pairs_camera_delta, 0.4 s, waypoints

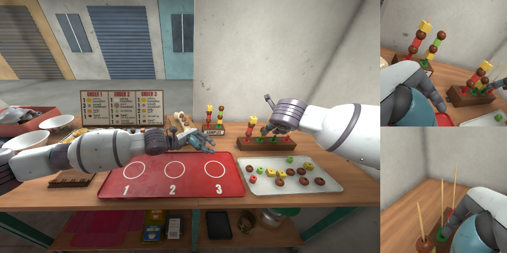R 400 28 632, -10 44 89, 98 -10 16, 23, tips 21 28 153, 22 88 154, 9 54 91. L 96 94 581, 87 49 6, -23 52 -82, 16, tips 21 -32 153, 23 -83 155, 8 -54 92. Base. Head 10 34. Camera 508, 0 -83 -56

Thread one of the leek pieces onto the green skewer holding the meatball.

R: position x=+97 y=+106 z=-39 rotation rx=+0.0 ry=+0.7 rz=-0.2 grip=+1 thumb thumb_x=+0 thumb_y=+0 thumb_z=+0 index index_x=+0 index_y=-1 index_z=+0 middle middle_x=+0 middle_y=+1 middle_z=+2 | L: position x=+0 y=+0 z=+0 grip=+1 thumb thumb_x=+0 thumb_y=+0 thumb_z=+0 index index_x=+0 index_y=+1 index_z=+0 middle middle_x=+0 middle_y=+0 middle_z=+0 | base forward=+0 left=+0 turn_left=+0.0
